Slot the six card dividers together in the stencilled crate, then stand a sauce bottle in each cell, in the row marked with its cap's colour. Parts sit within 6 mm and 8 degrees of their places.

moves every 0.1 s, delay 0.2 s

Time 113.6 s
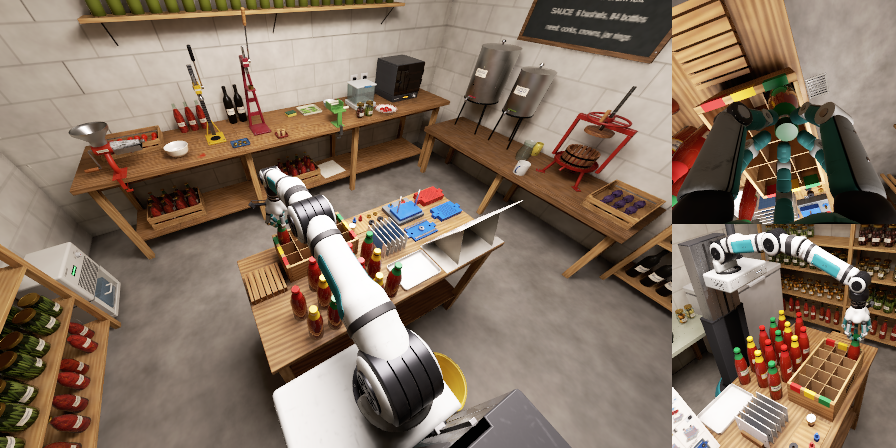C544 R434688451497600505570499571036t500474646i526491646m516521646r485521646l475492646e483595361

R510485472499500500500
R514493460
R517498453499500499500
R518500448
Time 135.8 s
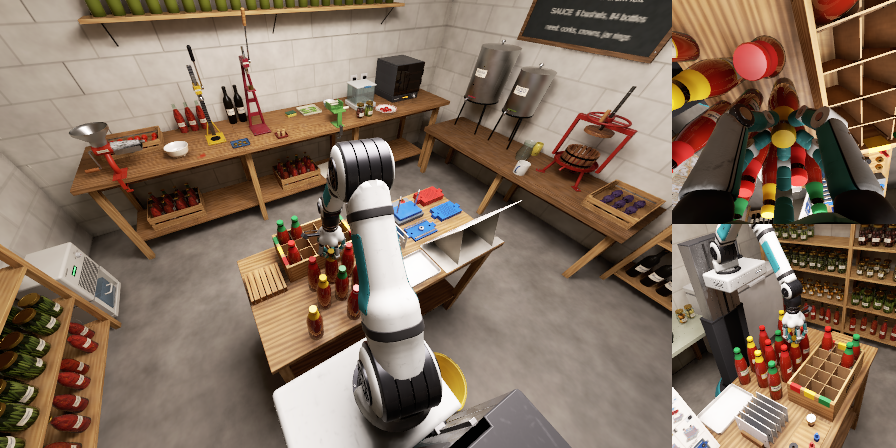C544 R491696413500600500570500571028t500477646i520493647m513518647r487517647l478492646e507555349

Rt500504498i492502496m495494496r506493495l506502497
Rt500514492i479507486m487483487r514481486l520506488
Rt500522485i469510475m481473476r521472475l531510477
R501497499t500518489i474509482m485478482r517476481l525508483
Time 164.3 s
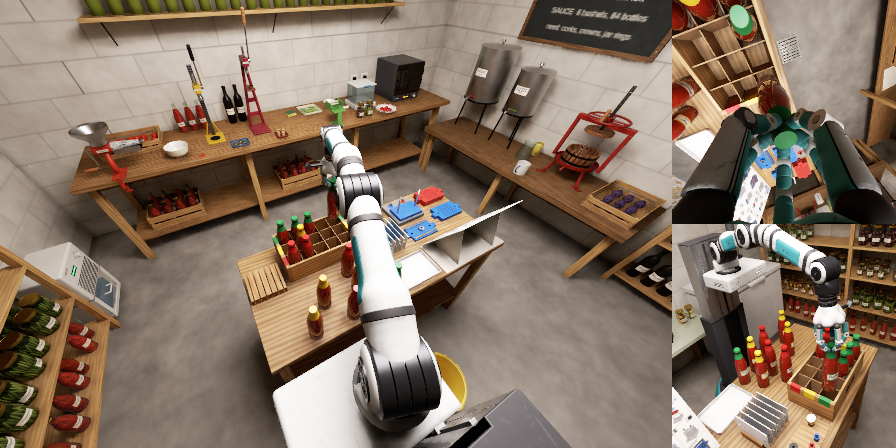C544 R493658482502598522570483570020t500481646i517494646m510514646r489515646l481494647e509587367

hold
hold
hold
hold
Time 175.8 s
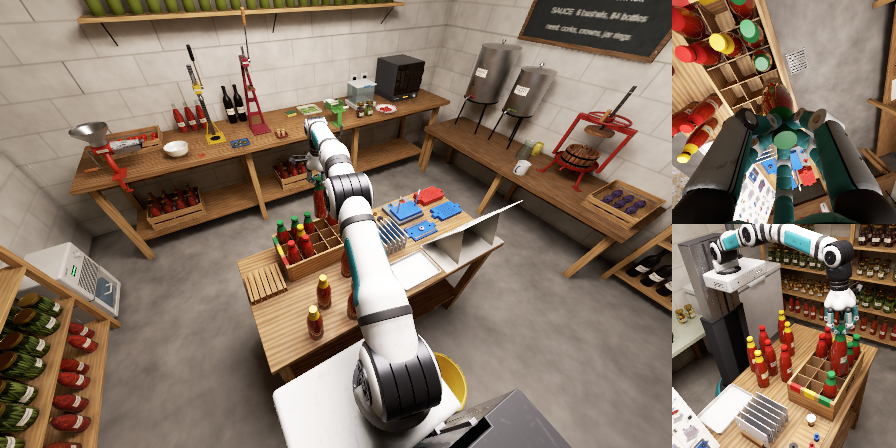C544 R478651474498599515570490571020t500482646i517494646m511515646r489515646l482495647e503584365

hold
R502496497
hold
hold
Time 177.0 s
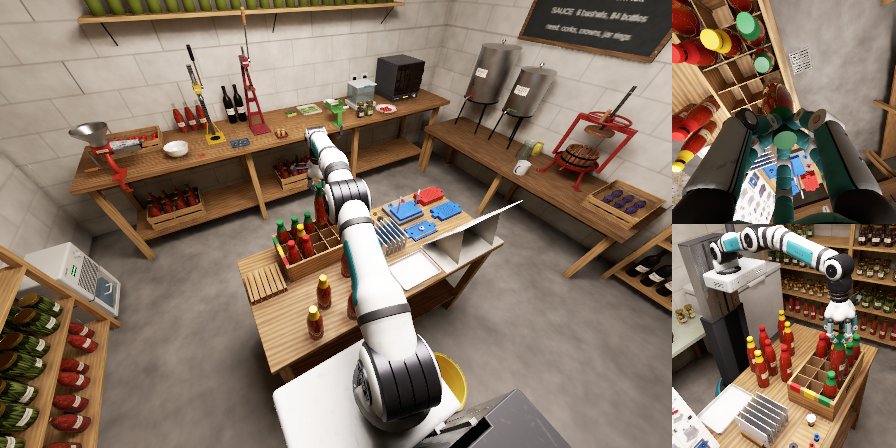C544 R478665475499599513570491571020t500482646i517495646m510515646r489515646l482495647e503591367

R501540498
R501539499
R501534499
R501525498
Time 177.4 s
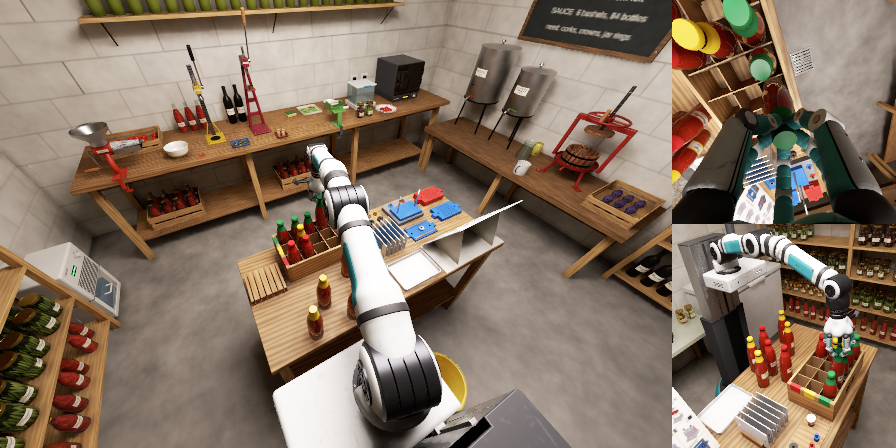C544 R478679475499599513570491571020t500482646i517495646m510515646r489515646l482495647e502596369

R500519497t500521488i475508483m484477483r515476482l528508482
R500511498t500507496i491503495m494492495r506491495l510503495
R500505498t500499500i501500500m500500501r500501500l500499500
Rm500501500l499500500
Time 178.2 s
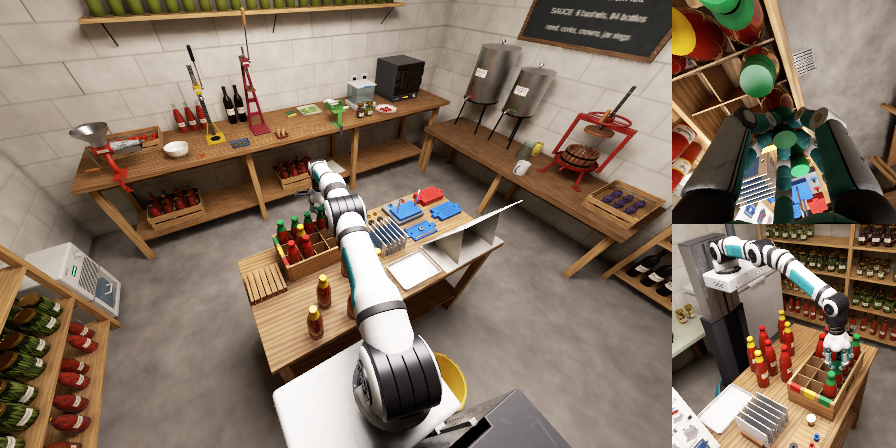C544 R478693475499599514570491571025t500480647i519494646m512517647r487517647l479494647e502604371

R501499498t500494499m504505499r497505500
R501496498t500498500i502499501m501502500r499502500l498499499
R501488498t500498500i503499500m502503500r498503500l497499500
R501480498t500498501i502499501m501502501
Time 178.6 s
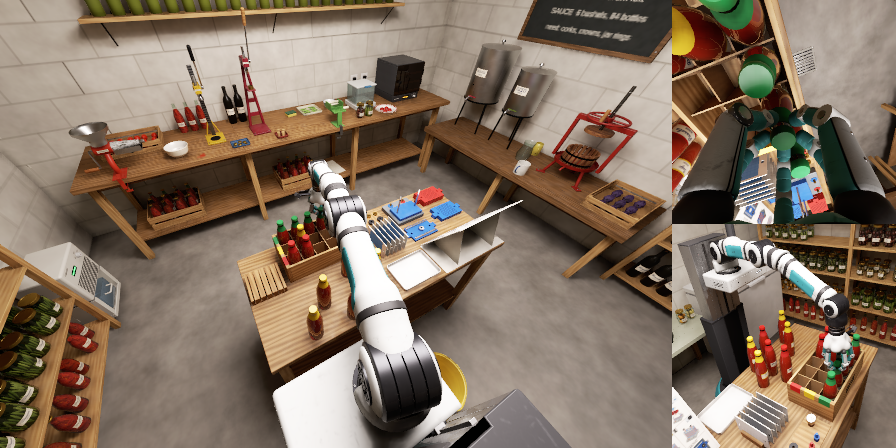C544 R478694475499599514570491571035t500474646i524492646m515520646r485520646l475492646e502604370

R501471497r499501501l499499501
R501466495
R501469487i501500500
R502481475499500500500
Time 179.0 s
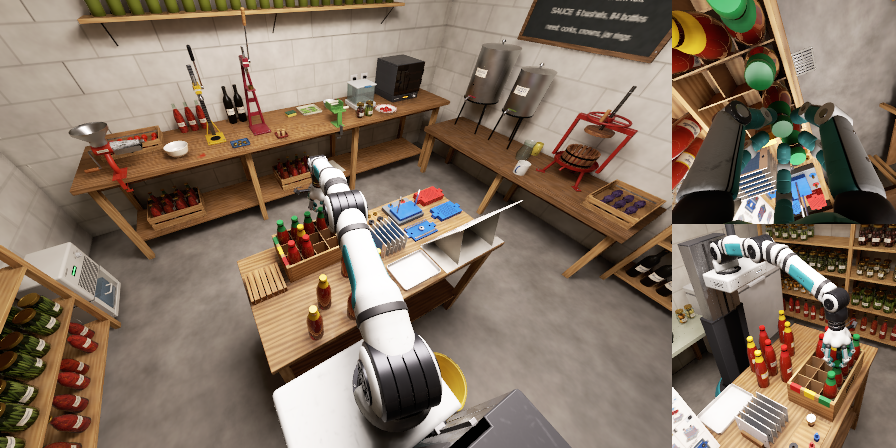C544 R478687474499599514570491571039t500473647i525492647m516522647r484522646l474492646e502598369

R503490464498500500500
R503496455498500500500
R504500449498500500500
R505501445497500500500
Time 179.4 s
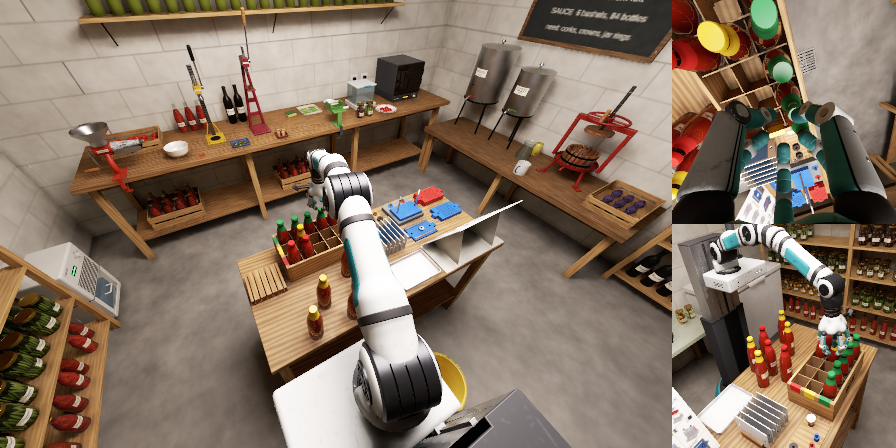C544 R479678465499599513570492571039t500472647i526491647m516522647r484522647l474491647e503581364

R505501444496500500500
R504501443
R504501443497500499500
R504501443497500499500
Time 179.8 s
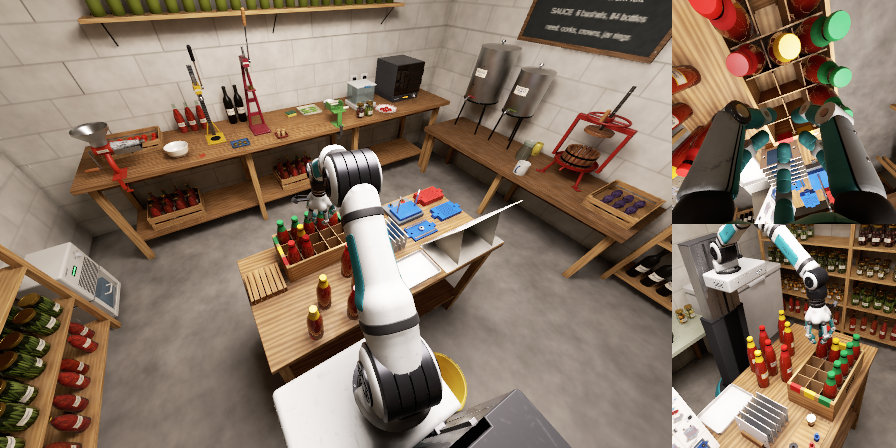C544 R480678440499600509570494571039t500472647i526491647m516522647r484522647l474491647e504558350

R505501444496500500500
R505501444
R505501444497500500500
R504501444497500500500
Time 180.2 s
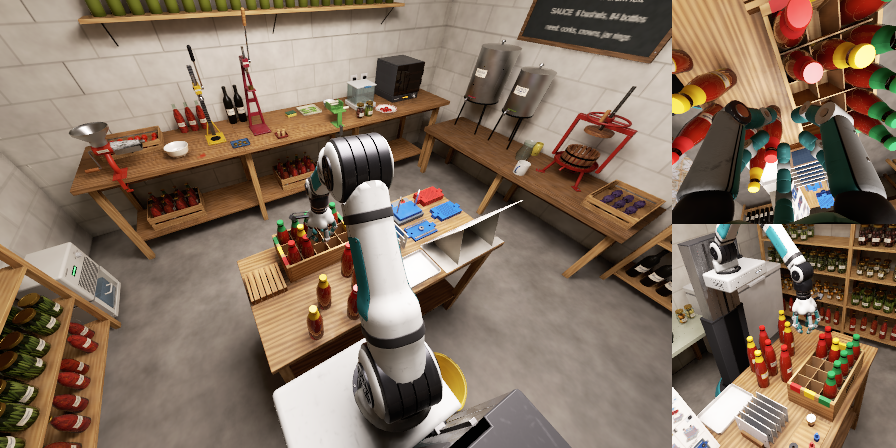C544 R482679416499600506570496571039t500472647i526491647m516522647r484522647l474491647e506547339

R504502446497500500500
R504504448497500499500
R504507456497500499500
R503510469
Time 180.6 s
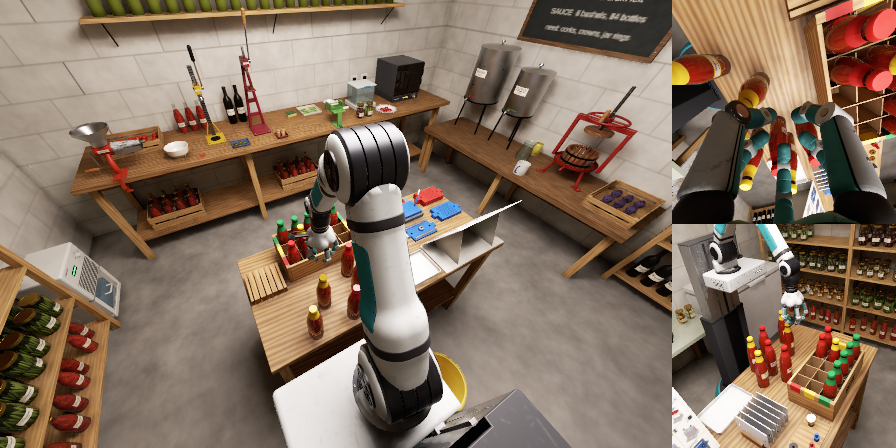C544 R483680396500600503570498571039t500472647i526491647m516522647r484522647l474491647e506541331

R503510483
R502506493499500501500
hold
hold
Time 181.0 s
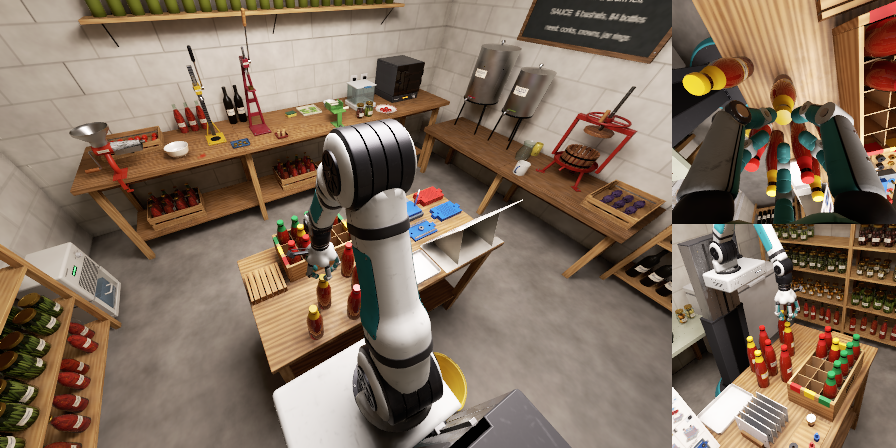C544 R484684382500600500570499571039t500472647i526491647m516522647r484522647l474491647e506539327

hold
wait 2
R501499501
hold
hold
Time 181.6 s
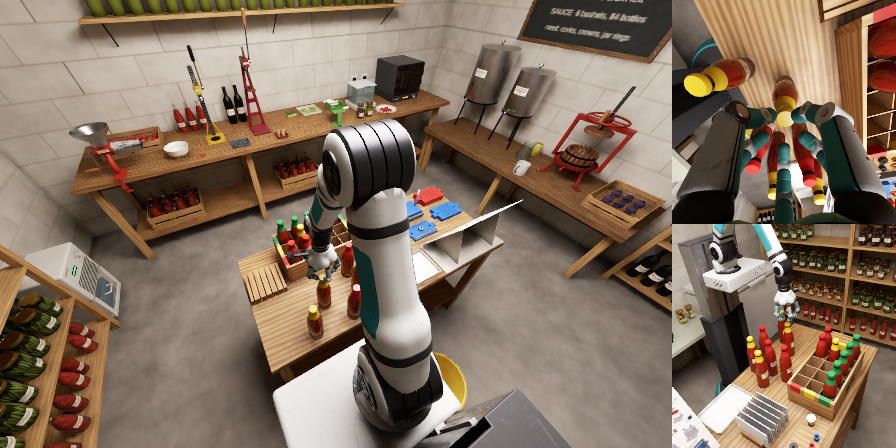C544 R484684382500600500570500571039t500472647i526491647m516522647r484522647l474491647e506539327

hold
R502512500
R502523500
R501525501
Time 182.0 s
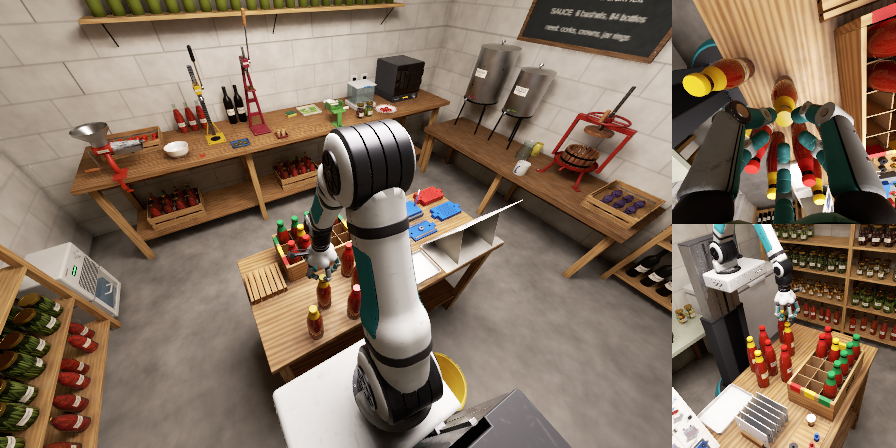C544 R484685382500600500570500571039t500472647i526491647m516522647r484522647l474491647e506539327

R501520500t500502500i498501500m499498500r502498500l502501500
R501512499t500505500i495502500m497495500r504495500l505502500
R501505499t500505500l505502500
R501501499t500505500i495502500m497495500r504495500l506502500
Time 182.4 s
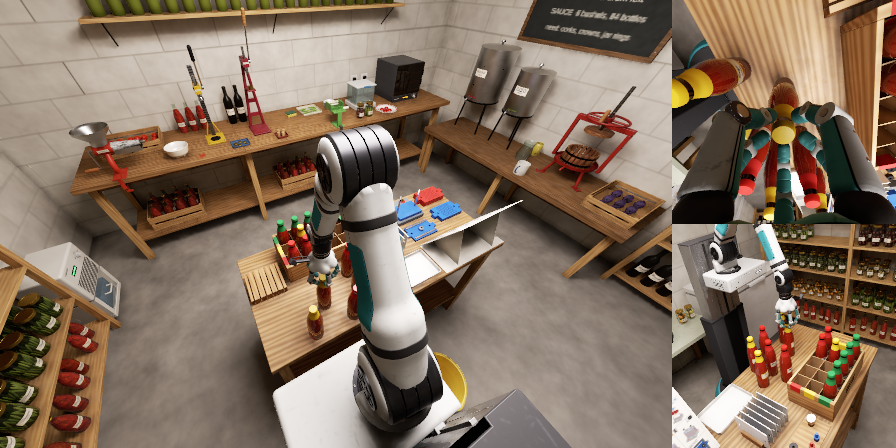C544 R484695382500600499570500571037t500473647i526492647m516522647r484521647l475491647e504544334

Rt500505500i495502500m496495500r504495500l506502500
Rt500505500i495501500m496495500r504495500l506502500
R501499500t500501500i497501500m499499499r501499499l501501499
Rt500510494i486504492m491488491r510487490l515505491
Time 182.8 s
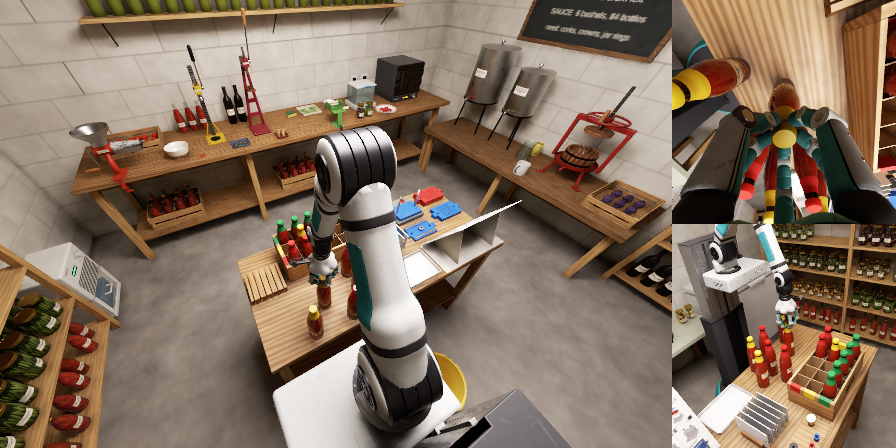C544 R484696382500600500570500571026t500479647i520494647m512517648r488517648l480493648e503545335

Rt500519488i474508482m483477481r517476480l527509481
Rt500526482i466511472m478470472r522469471l535511472
Rt500522486i470510477m481474477r520472476l531510477
Rt500517490i477508484m484480484r515478483l525507484
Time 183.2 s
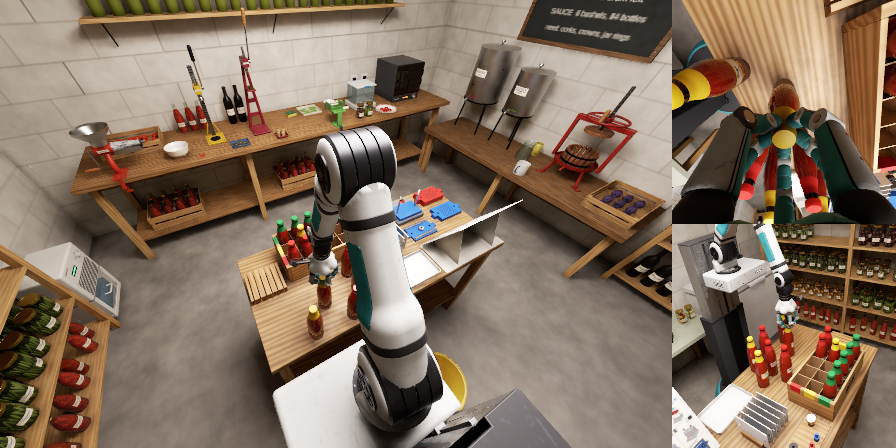C544 R484696382500600500570500571021t500481646i518494646m511515646r489515646l482494646e503545335

hold
Ri477509484
R501497499
hold
Rt500518489i475509482m483479482r516476481l526508482
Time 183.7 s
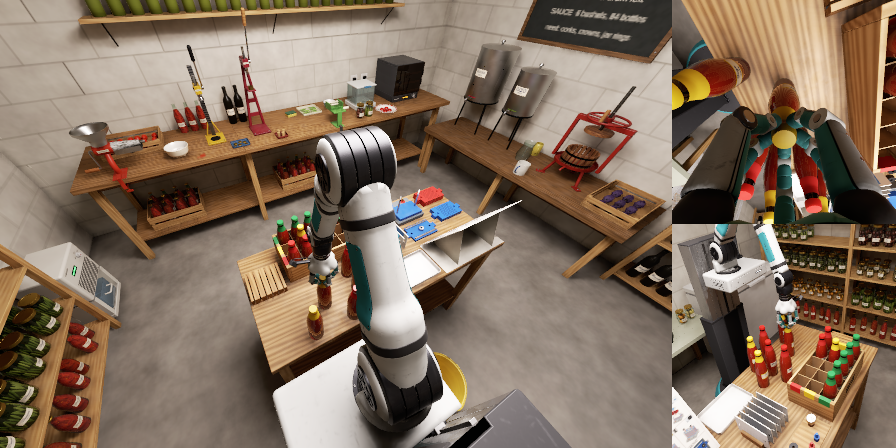C544 R484696382500600500570500571021t500481646i518494646m511515646r490515646l482494646e503545335

Rt500520487i472510479m481476479r517474478l529508479
Rt500523485i469511476m479474476r519471475l532509476
R501492500t500524485i468512475m479473475r520470474l534510475
R501483502
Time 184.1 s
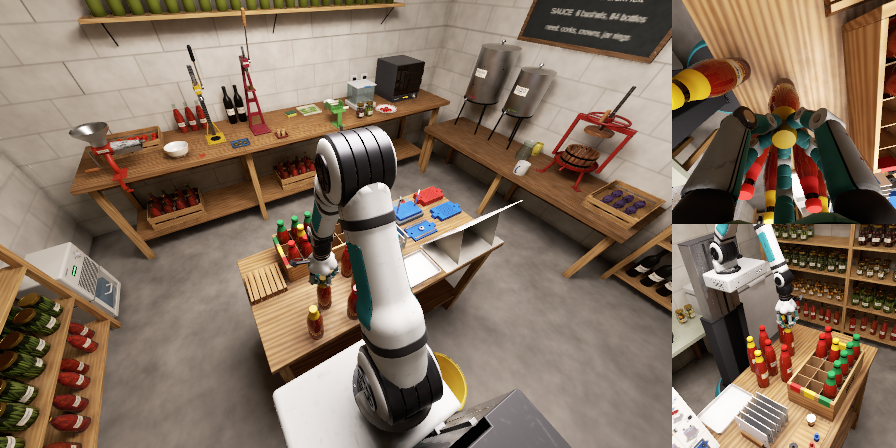C544 R484696382500600500570500571021t500481646i518494646m511515646r490515646l482494646e503545335

R501473508
R501465517
R502461527
R502461535
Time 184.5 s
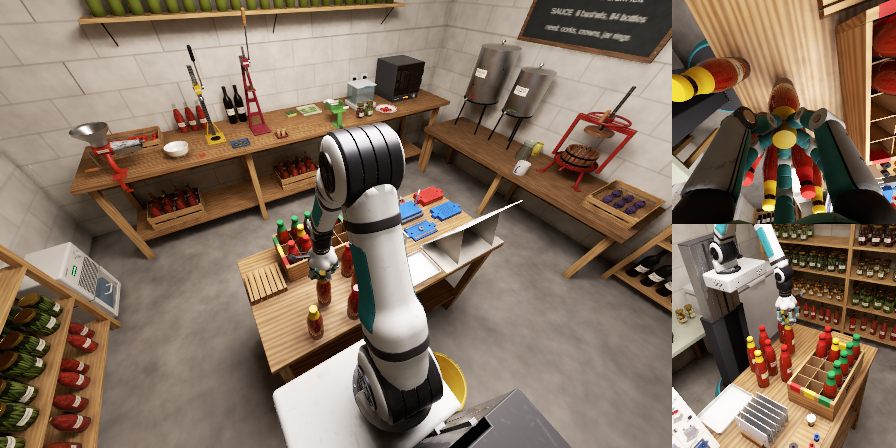C544 R484687386500600500570500571021t500481646i518494646m511515646r490515646l483495646e506541330

R502463538
R502463539
R502463539
R502463539
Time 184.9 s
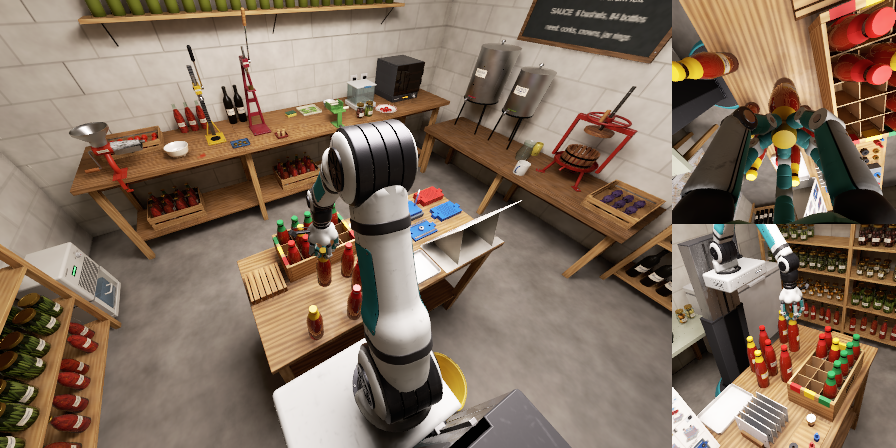C544 R485673399500600500570501571021t500481646i518494646m511515646r490515646l483495646e508540329

R501466541
R501472544
R502479547i468513475m478473475r519470474l533509475
R503485549
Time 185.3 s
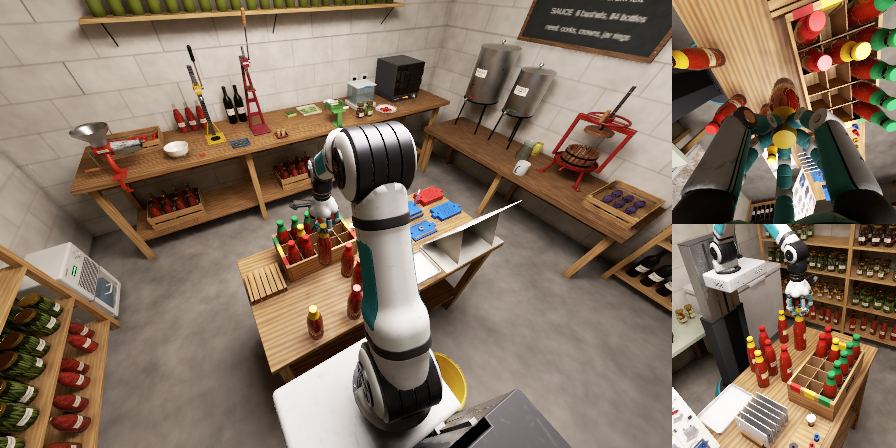C544 R485659417500600499570501571021t500481646i518494646m511515646r490515646l483495646e509542333

R502488551
R502489551
R502489550
R502489547
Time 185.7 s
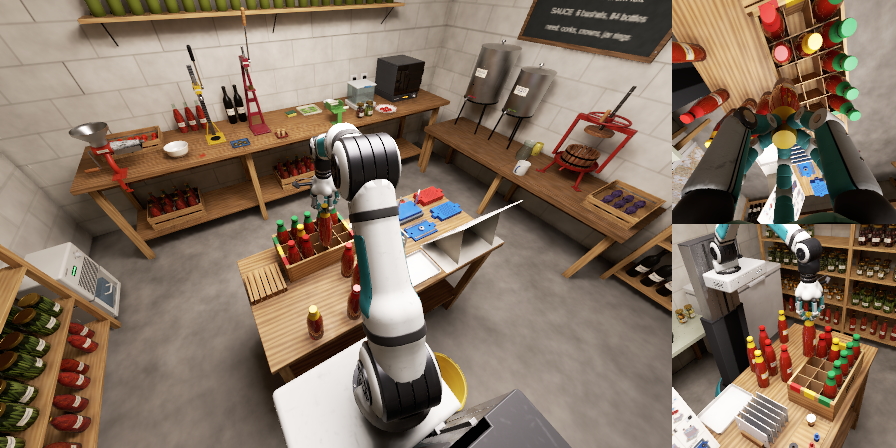C544 R486654441500600499570501571021t500481646i518494646m511515646r489515646l483494646e508555348

R501490540
R501492529
R501494517
hold
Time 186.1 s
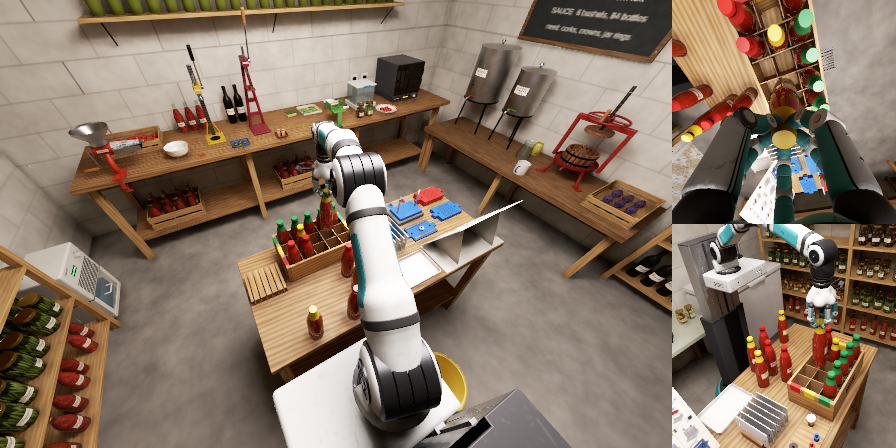C544 R486651456500600499570501571021t500481646i518494646m511515646r490515646l483494646e507567357

R500496500
hold
hold
hold
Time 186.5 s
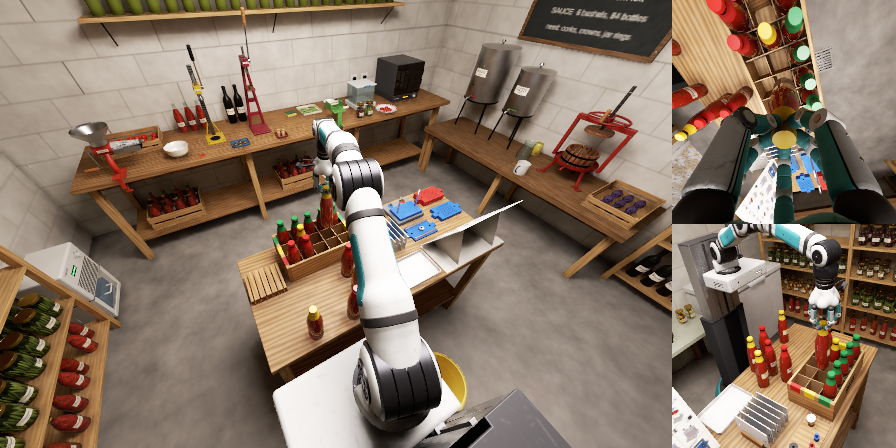C544 R486651460500600500570501571021t500481646i518494646m511515646r489515646l483494646e507573361

hold
R500498499
hold
hold
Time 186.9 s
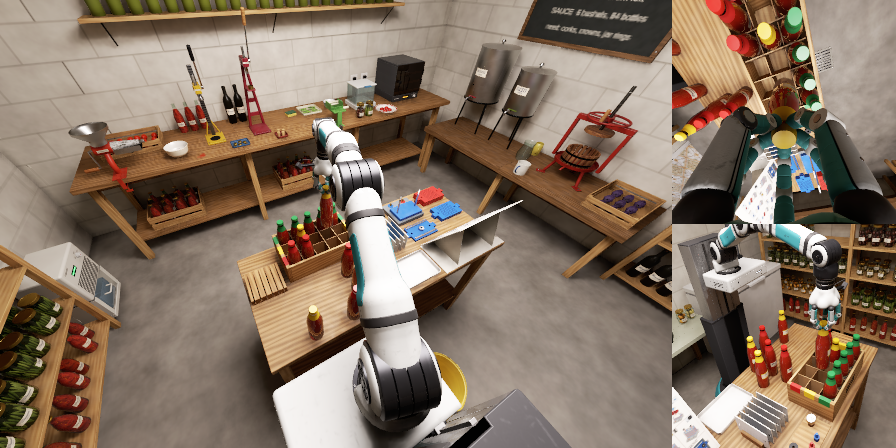C544 R486651460500600500570500571021t500481646i518494646m511515646r489515646l483494646e507573361

hold
R501507498
R501517499
R501527499
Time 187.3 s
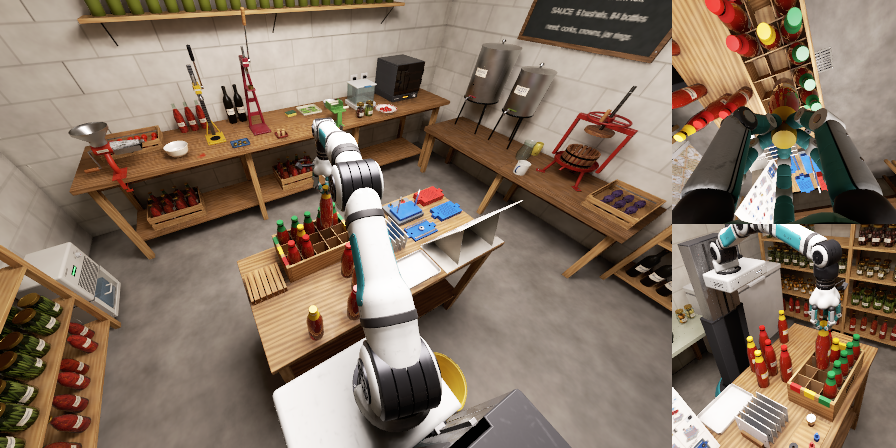C544 R486652460500600500570500571021t500481646i518494646m511515646r489515646l483494646e507573361

R500531499i468513474l534509474
R500533498
R501532498
R501534499
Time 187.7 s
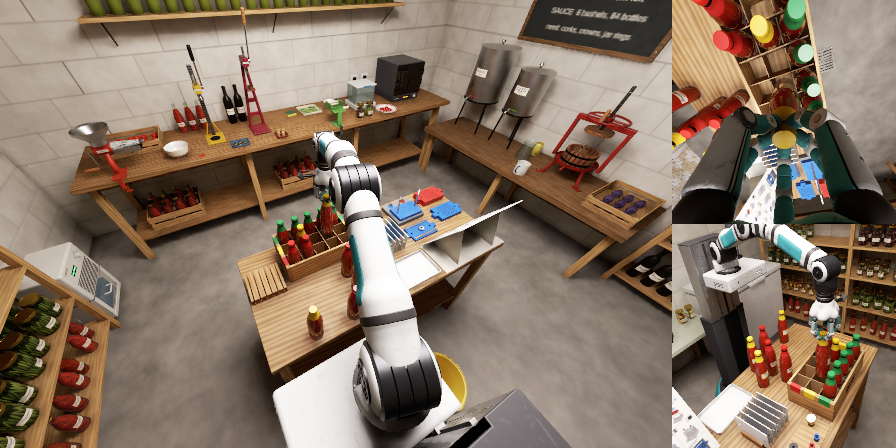C544 R486665460500600499570501571021t500481646i518494646m511515646r489515646l483494646e507576363

R501540499
R500540498
R500534498
R500525498
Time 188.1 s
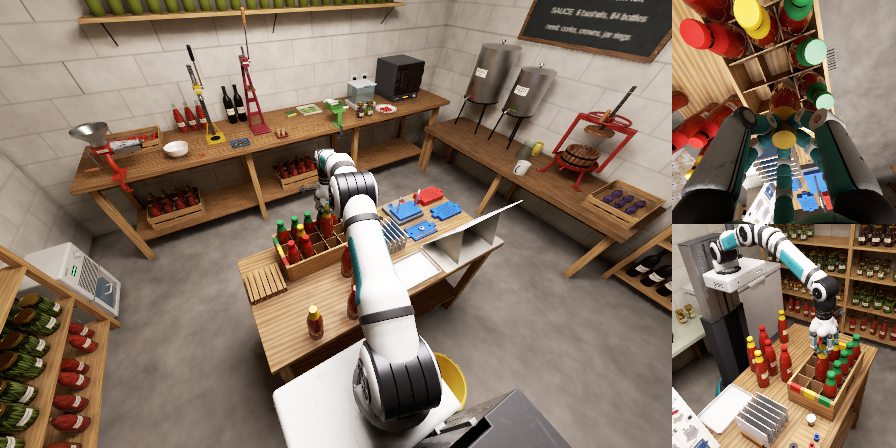C544 R486682460500600499570501571021t500481646i518494646m511515646r489515646l483494646e506583366

R501519499t500518489i475511482m482479483r515476482l527507482
R501511499t500506497i491504495m493492495r505491495l510503495
R501504499t500499500i500500501m501500500r500500501l500500501
R500501498i501500500r500501500l499500500
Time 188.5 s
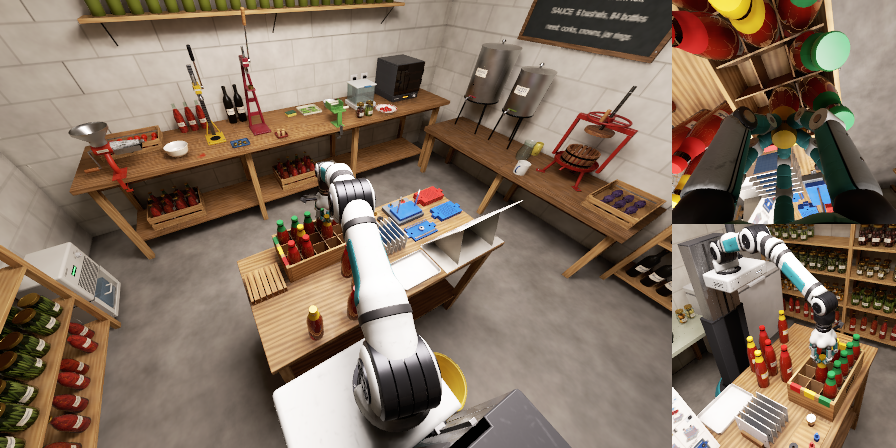C544 R486693460500600499570501571021t500481646i518495646m511515646r489515647l483494646e506590368

Rm500500499r500500499
Rt500500499i500500499m500500499r500500499l500500499
Rt500498499i502500499m501502499r498502499l498499499
Rt500496499i503499499m502504499r497503499l497499499
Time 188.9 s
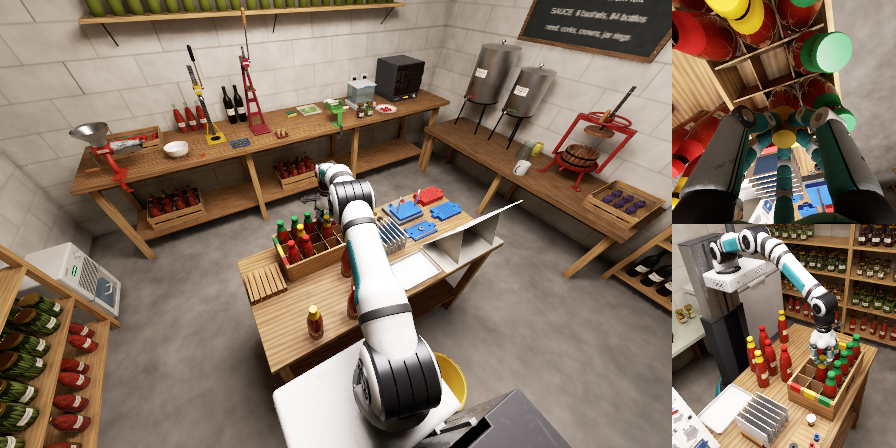C544 R486694460500600500570500571025t500479646i520493647m513516646r488517647l480494647e505591368

R501498499i504499499m502504500l496499499
R501494499i502500500m501502500r499502500l498500500
R501486499t500497501i503499501m502503501r498504501l496499501
R501479498t500498501r498503501
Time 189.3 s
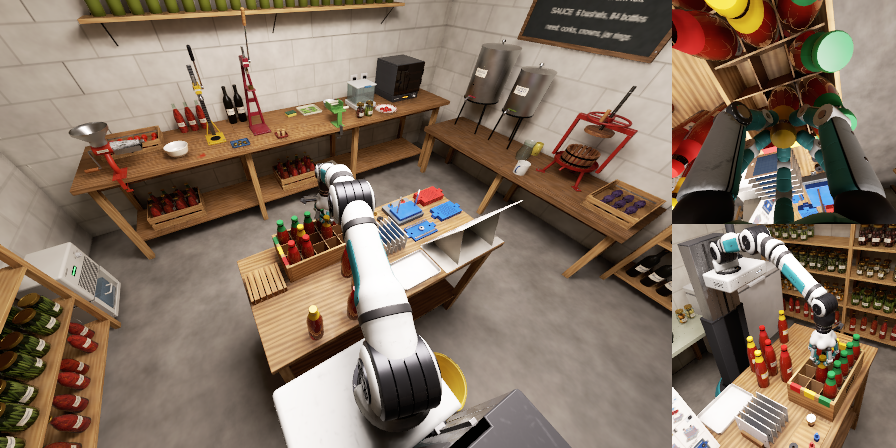C544 R486693460500600500570500571033t500475645i523493646m515520646r486519646l477493646e505590368

R503471497t500498501i502499501
R506469494
R514476486
R523486478500500499500
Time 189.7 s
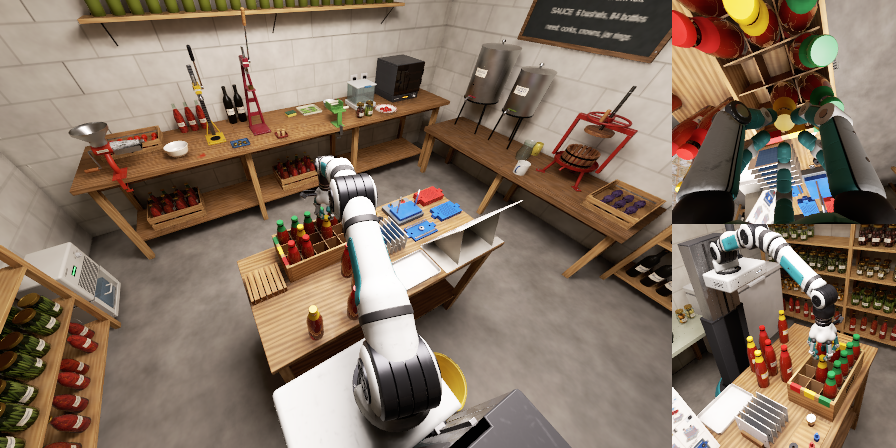C544 R487683459500600500570500571038t500473646i525492647m516522646r484522647l475492647e506583366

R533494470
R539498466501500500500l499500500
R541501463
R541501462501500500500
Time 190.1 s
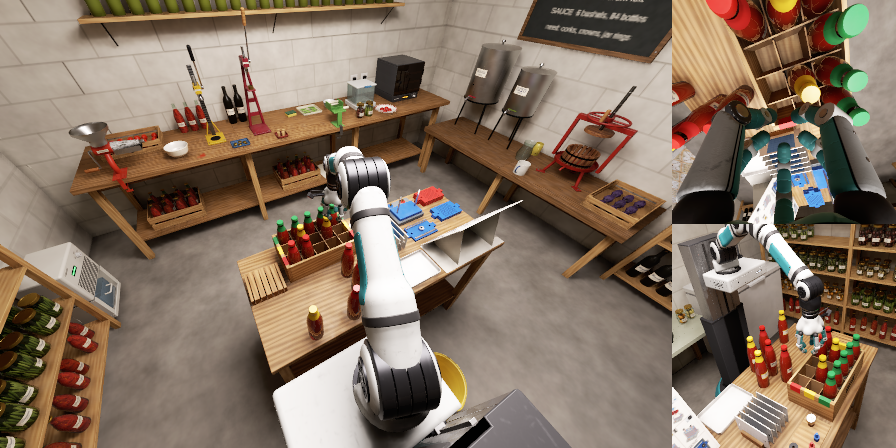C544 R499679448500600501570499571038t500473646i526492647m516522646r484522647l474492647e512567359

R541501462
R541501463501500499500
R541502463
R541501463501500500500
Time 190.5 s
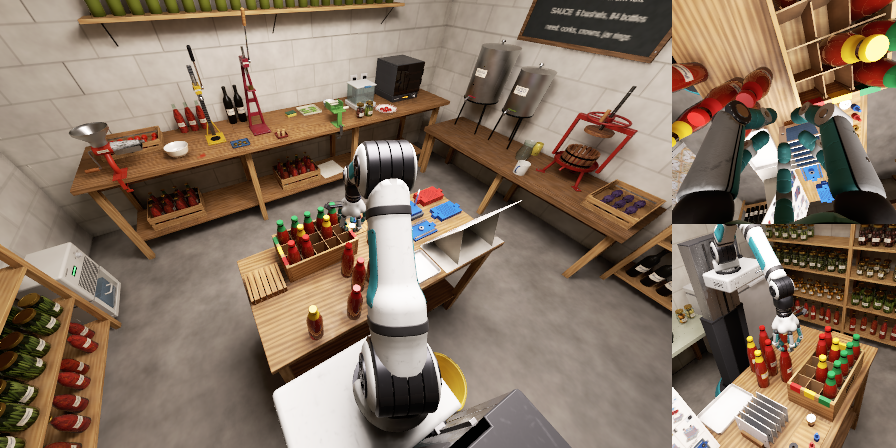C544 R514680434500600502570498571038t500473646i526492647m516522646r484522647l474492647e518558352

R539502464501500500500
R537503466
R528506473
R519508482
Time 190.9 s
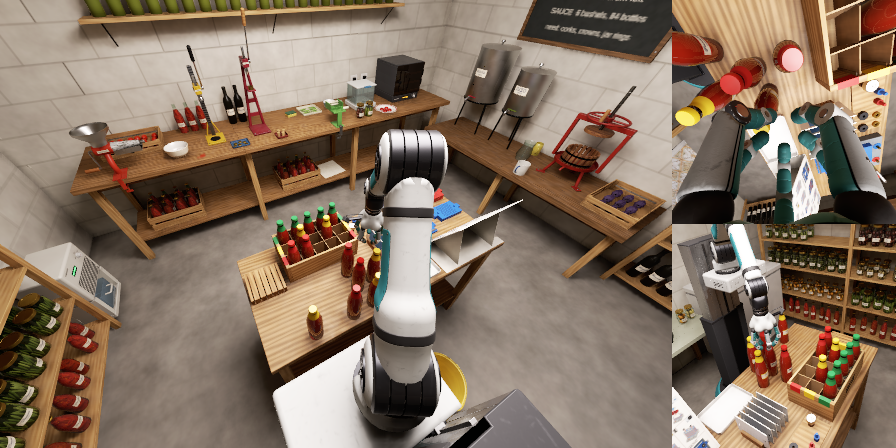C544 R533682418500600504570497571038t500473646i526492647m516522646r484522647l474492647e527548342

R509506491
R503502496
R501499499501500500500
hold
